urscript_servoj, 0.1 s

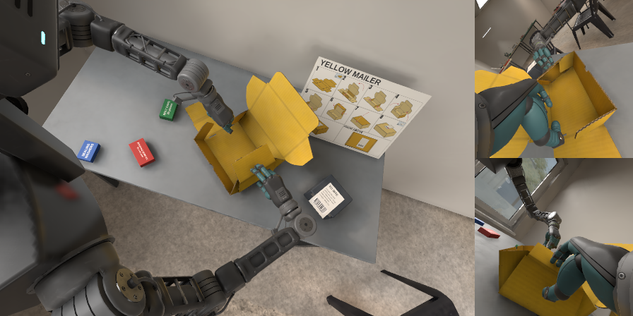R joints 14 23 0 75 105 -89 -89, 503 -210 78, 9 72 -69, 8 69 72, 52, tips 15 13 124, 24 80 126, 6 81 125, -10 40 66. L joints 64 37 -81 102 71 -48 -24, 514 20 105, 22 3 -98, -14 99 0, 20, tips 17 -23 107, 17 -71 107, 7 -44 74, -10 -40 66. Torso joints 311. Base. Camera 209 -273 913, 31 18 -93, 77 -62 14
servoj([0.2486, 0.3955, 0.0084, 1.3121, 1.8324, -1.5581, -1.5578]) # right
rq_move(116) # right
set_thumb([0.015, 0.013, 0.124]) # right
set_index([0.024, 0.080, 0.126]) # right
set_middle([0.006, 0.081, 0.125]) # right
set_ring([-0.010, 0.040, 0.066]) # right
servoj([1.1158, 0.6522, -1.4171, 1.7792, 1.2329, -0.8417, -0.4156]) # left
rq_move(203) # left
set_thumb([0.017, -0.023, 0.107]) # left
set_index([0.017, -0.071, 0.107]) # left
set_middle([0.007, -0.044, 0.074]) # left
set_ring([-0.010, -0.040, 0.066]) # left
set_torso([0.311])
set_base([0.000, 0.000, 0.0000])

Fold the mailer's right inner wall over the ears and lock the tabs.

servoj([0.2464, 0.3954, 0.0067, 1.3136, 1.8288, -1.5561, -1.5575]) # right
rq_move(121) # right
set_index([0.023, 0.080, 0.125]) # right
set_middle([0.006, 0.077, 0.125]) # right
servoj([1.1031, 0.7333, -1.4171, 1.8330, 1.3604, -0.8029, -0.7385]) # left
rq_move(202) # left
set_thumb([0.016, -0.022, 0.106]) # left
set_index([0.016, -0.071, 0.107]) # left
set_base([0.000, 0.000, -0.0003])
